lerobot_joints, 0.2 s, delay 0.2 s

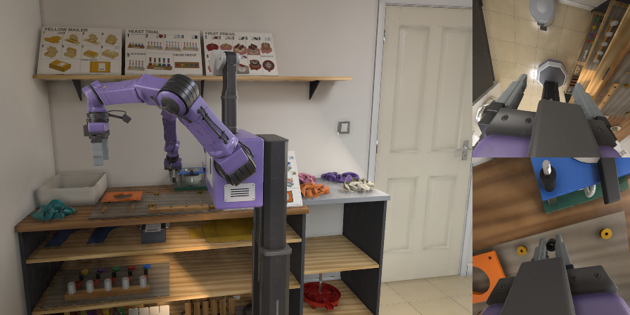R joints 139 20 -60 109 46 -24 12, 258 -675 948, -3 -34 -94, -99 10 0, 19. L joints 145 19 51 84 -5 -104 77, 499 98 1207, 0 0 -100, 0 -100 0, 94. Torso joints 779. Base. Camera 273 1319 1417, -18 -97 -17, -98 18 0
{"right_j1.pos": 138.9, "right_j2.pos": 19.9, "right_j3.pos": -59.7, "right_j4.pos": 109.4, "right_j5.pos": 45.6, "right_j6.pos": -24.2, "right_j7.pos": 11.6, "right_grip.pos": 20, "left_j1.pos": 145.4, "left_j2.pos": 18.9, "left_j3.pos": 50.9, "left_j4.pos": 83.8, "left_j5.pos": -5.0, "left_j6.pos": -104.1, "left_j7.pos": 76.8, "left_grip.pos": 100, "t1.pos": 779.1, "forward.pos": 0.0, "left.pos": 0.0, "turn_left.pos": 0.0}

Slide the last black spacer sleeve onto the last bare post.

{"right_j1.pos": 145.5, "right_j2.pos": 18.0, "right_j3.pos": -71.5, "right_j4.pos": 104.3, "right_j5.pos": 43.0, "right_j6.pos": -38.6, "right_j7.pos": 14.1, "right_grip.pos": 0, "left_j1.pos": 145.4, "left_j2.pos": 18.9, "left_j3.pos": 50.9, "left_j4.pos": 83.9, "left_j5.pos": -5.0, "left_j6.pos": -104.1, "left_j7.pos": 76.9, "left_grip.pos": 100, "t1.pos": 779.0, "forward.pos": 0.0, "left.pos": 0.0, "turn_left.pos": 0.0}
